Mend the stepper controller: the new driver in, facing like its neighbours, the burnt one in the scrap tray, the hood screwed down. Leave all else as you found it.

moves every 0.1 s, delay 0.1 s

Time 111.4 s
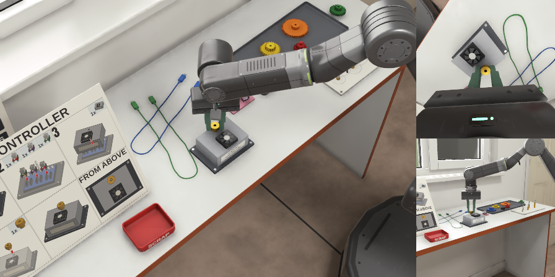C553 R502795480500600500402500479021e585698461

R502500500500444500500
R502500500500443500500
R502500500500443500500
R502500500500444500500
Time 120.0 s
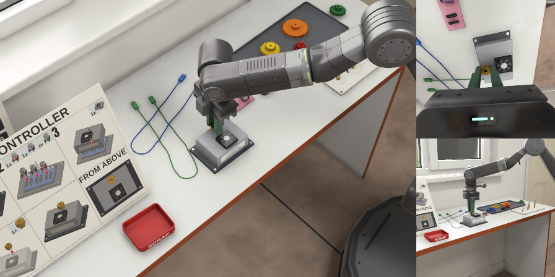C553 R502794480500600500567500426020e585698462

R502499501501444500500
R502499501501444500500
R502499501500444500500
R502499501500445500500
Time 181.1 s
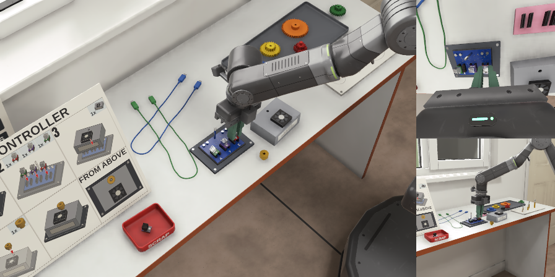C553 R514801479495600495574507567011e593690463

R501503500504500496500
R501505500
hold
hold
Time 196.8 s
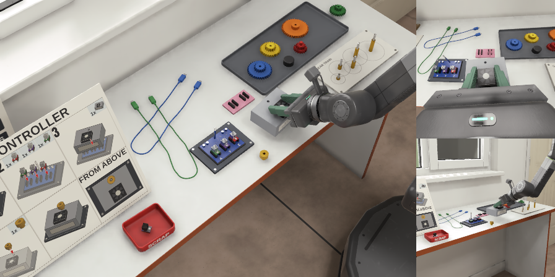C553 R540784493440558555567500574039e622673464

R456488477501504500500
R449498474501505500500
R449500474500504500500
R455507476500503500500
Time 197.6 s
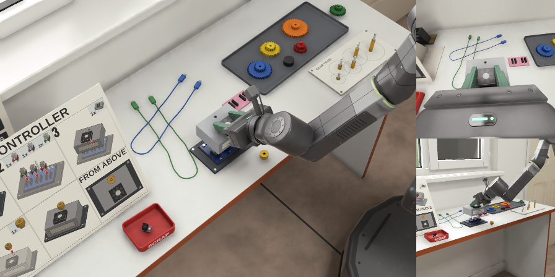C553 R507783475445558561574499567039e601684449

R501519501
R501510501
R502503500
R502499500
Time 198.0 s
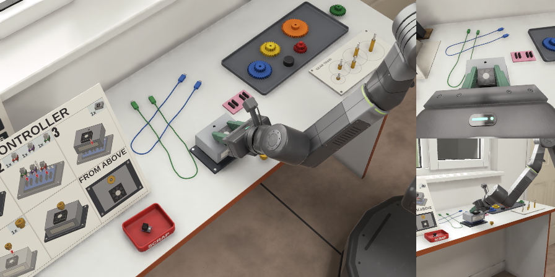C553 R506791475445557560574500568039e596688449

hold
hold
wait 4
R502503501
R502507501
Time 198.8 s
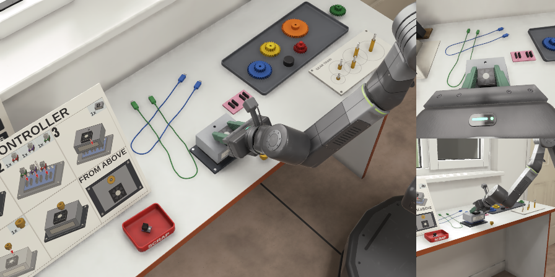C553 R506791475445557560574500568039e596688449

R501506501
hold
R501499500
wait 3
R503501500499500501500
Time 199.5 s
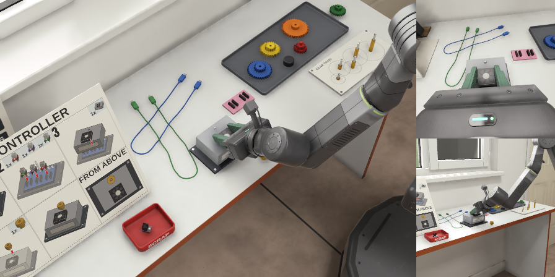C553 R507793476445557560574500568039e595689449

R504503500498500501500
R501502500
R500502500
R499503500499501498500
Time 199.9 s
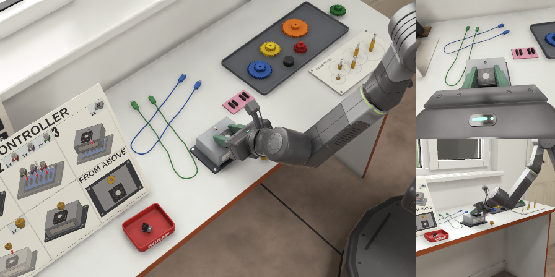C553 R507794475444558559574502568039e595689450

R500503500499500497500
hold
R501502500498500499500
hold
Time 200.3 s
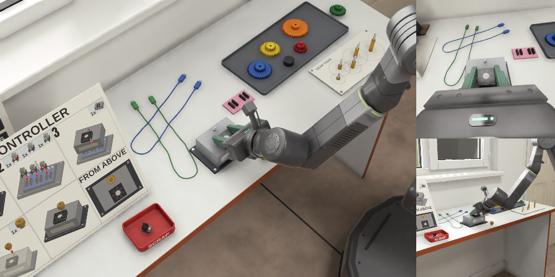C553 R506795475445559560574500567039e594690449

hold
R501501500
R501500500499500499515
hold
hold
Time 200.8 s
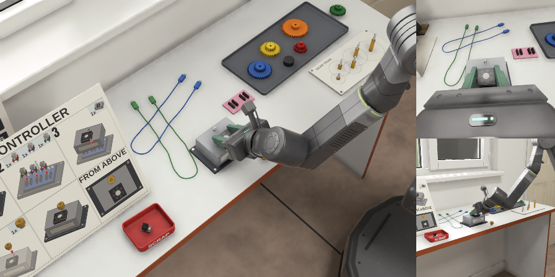C553 R506795475446559560574500567040e594690449

R501499501
hold
hold
hold
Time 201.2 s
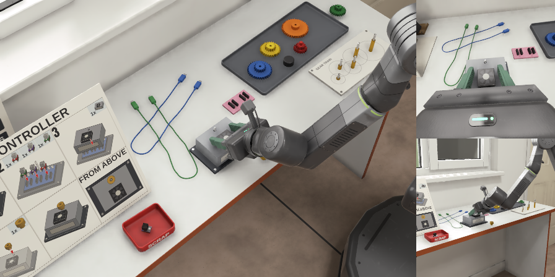C553 R506795476446560559574500567054e594689449

R501490500
R502482499500500498500
R510481497501498490500
R518485495502495480500
R523491494500493475500
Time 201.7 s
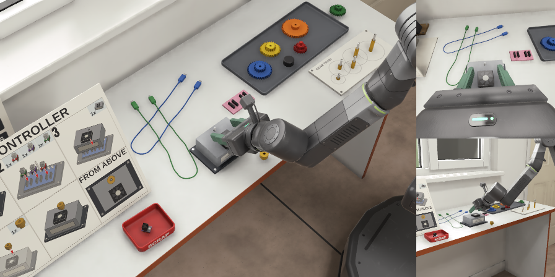C553 R508789475450563559573494568054e599686448

R523496493496491473486
R524498493492489473500
R525500492487487475500
R525500493482485478500
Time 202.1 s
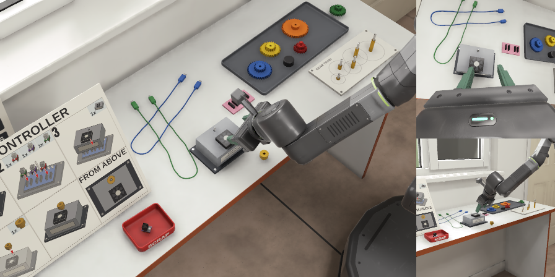C553 R517787472470581550556473578054e605682447

R524502493479483480500
R523509493477482483500
R522518493478483486500
R517525496483488489500
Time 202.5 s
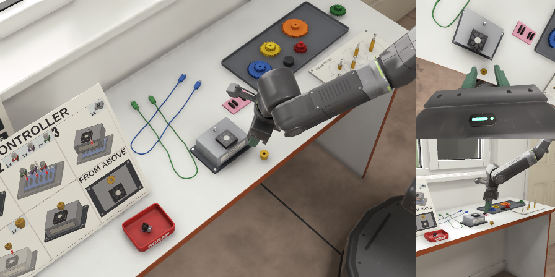C553 R527789469488598518528486595040e610679452

R511528498490494491500
R506519499495497495500
R503506500499499498500
hold
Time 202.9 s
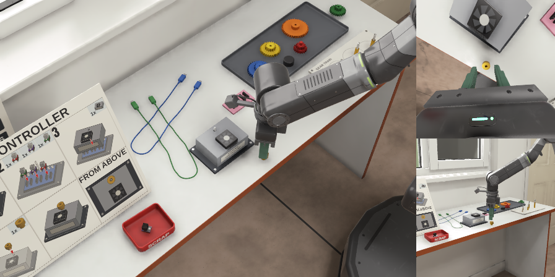C553 R532799467500600500515500599040e604682455

hold
hold
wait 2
R502506501
R503513501
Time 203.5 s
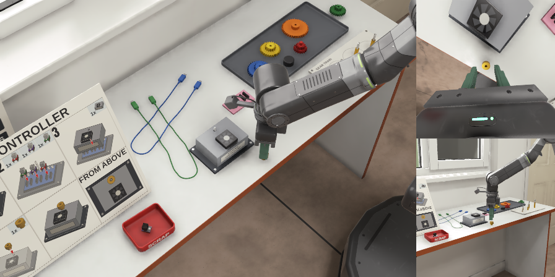C553 R532800467500600500515500599040e603682455

R503515501
R502512501
R501507501
hold
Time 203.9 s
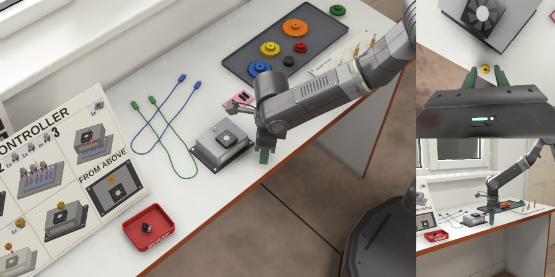C553 R533806468500600500515500599040e600684455

R501499500
R501499500500500500460
R501499500
hold
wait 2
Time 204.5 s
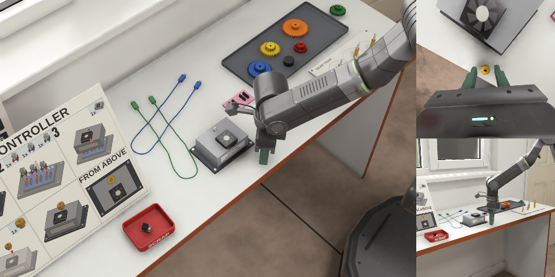C553 R533806468500600500515500599038e600685455

hold
hold
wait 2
R501482500
R500465500
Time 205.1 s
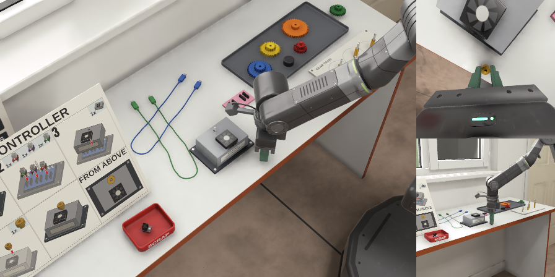C553 R533805468501600500515500599020e600685455

R493455504500501500500
R482457508500502500500
R467471514499503500500
R455487519500504500500
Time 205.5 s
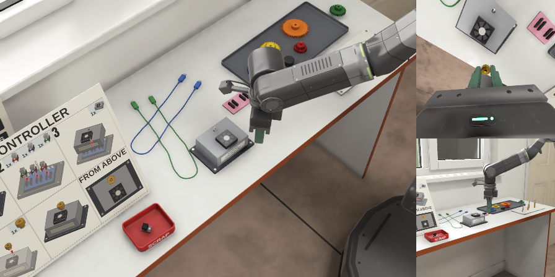C553 R527787470500600500517500599020e606681456

R449498522500504500500
R452501521500504501500
R464508516500503501500
R478514510500502501500
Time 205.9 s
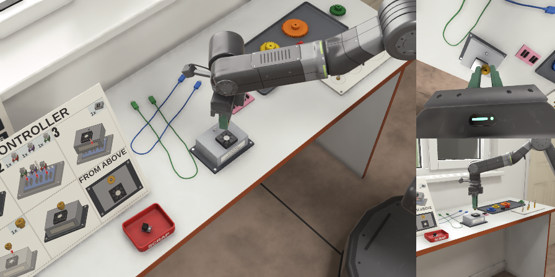C553 R506787479500600500522500597020e591691460

R491511505
hold
hold
hold
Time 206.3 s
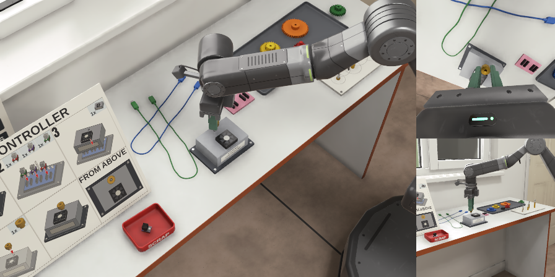C553 R502791480500600500524500597020e586696462

hold
R501502500
R501504500
R501506500
R501505500
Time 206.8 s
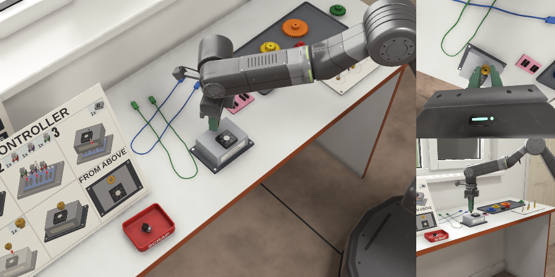C553 R502792480500600500524500597020e585697462

R501503500
hold
hold
R501501500500523500500
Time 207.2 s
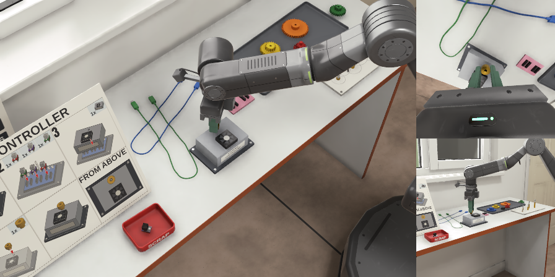C553 R502793480500600500524500597020e585697462

R501501500500547500500
R501501500500556500500
R501501500500556500500
R501501500500556500500
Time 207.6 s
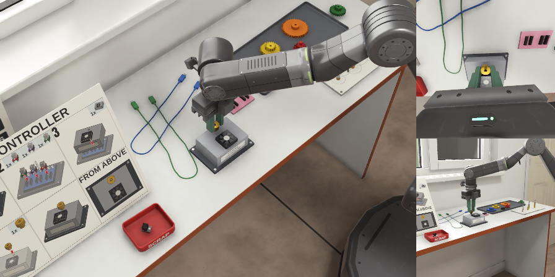C553 R502793480500600500578500563020e585697462

R501501500500556500500
R501501500500556500500
R501501500500557500500
R501500500500557500500
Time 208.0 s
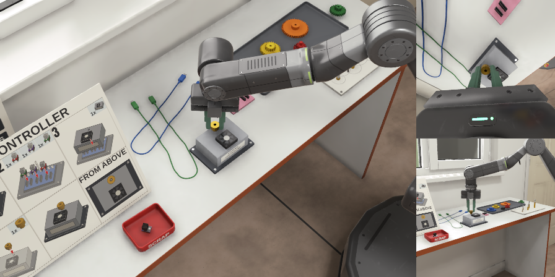C553 R502793480500600500599500485020e585697461

R501500500500556500500
R501500500500556500500
R501500500500557500500
R501500500500557500500
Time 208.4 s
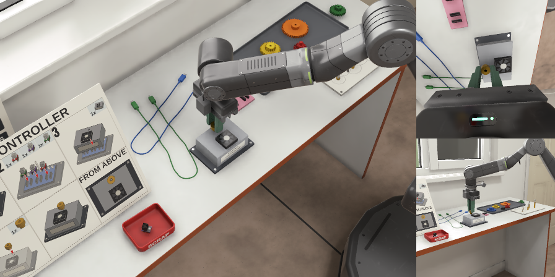C553 R502793480500600500555500416020e585697461

R501500500500556500500
R501500500500556500500
R501500500500556500500
R501500500500556500500
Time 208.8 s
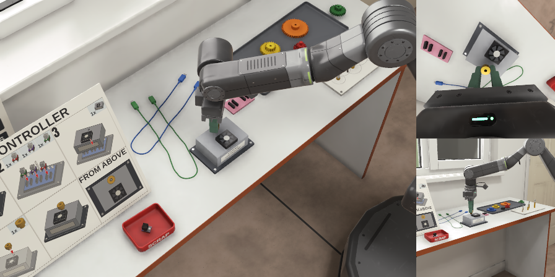C553 R502793480500600500475500403020e585697461

R501500500500557501500
R501500500500557501500
R501500500500556500500
R501500500500556500500
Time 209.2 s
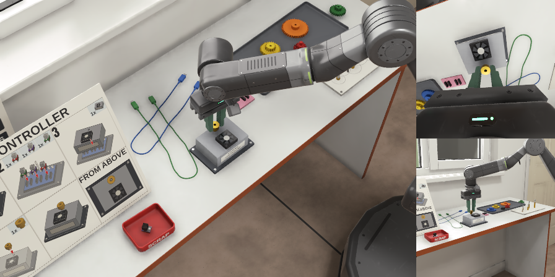C553 R502793480500600500411500454020e585697461

R501500500500556501500
R501500500500556501500
R501500500500556500500
R500500500500556500500
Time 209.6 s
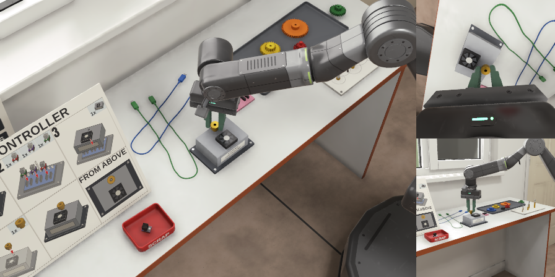C553 R502793480500600500407500536020e585697461

R500500500500556501500
R500500500500556501500
R500500500500552501500
R500500500500533501500
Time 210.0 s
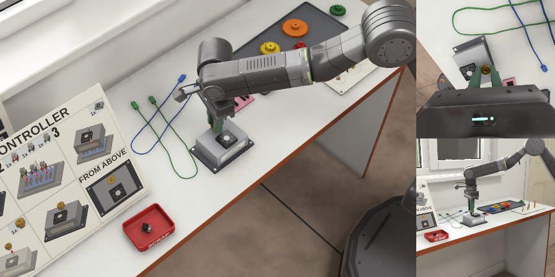C553 R502793480501600500463500593020e585698462

R500500500500512501500
hold
hold
R500500500500500500510
R500500500500500500509
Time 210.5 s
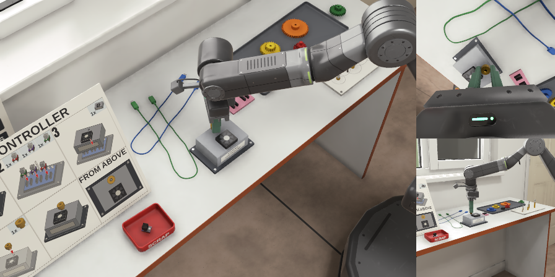C553 R502793480500600500482500598020e585698462

hold
hold
hold
hold
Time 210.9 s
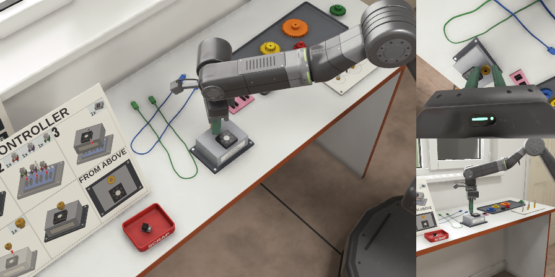C553 R502794480501600500483500598029e584698462

R502498500500487501500
R501499500500465501500
R501499500500450500500
R501499500500445500500
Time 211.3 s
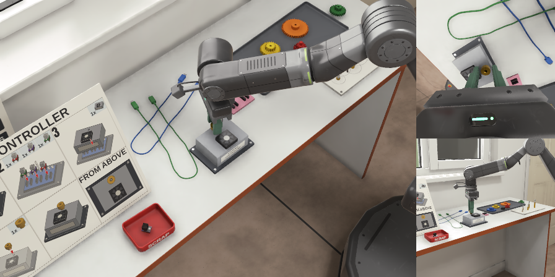C553 R502794480500600500459500591029e585697461

R501499500500444500500
R502499500500444500500
R502499500500444500500
R501498500500445500500
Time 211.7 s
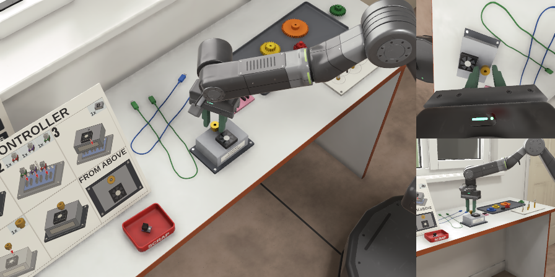C553 R502794480500600500405500531029e585698461

R501499501500445500500
R501499501500444500500
R501499500500444500500
R501499500500444500500
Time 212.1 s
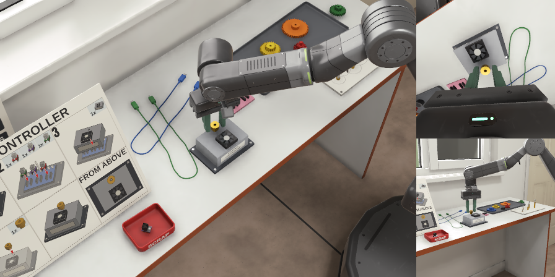C553 R502794480500600500413500451029e585697461

R501499500500444500500
R501499500500445500500
R501499500500445500500
R501499500500444500500
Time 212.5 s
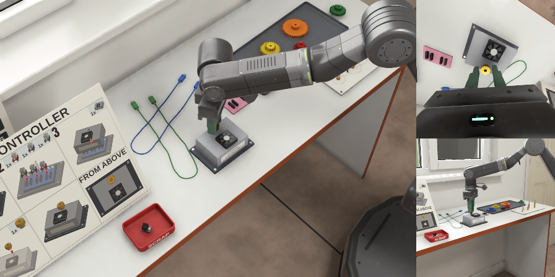C553 R502794480500600500478500402029e585697461

R502499500500444500500
R502498500500444500500
R501498500500444500500
R501499500500445500500
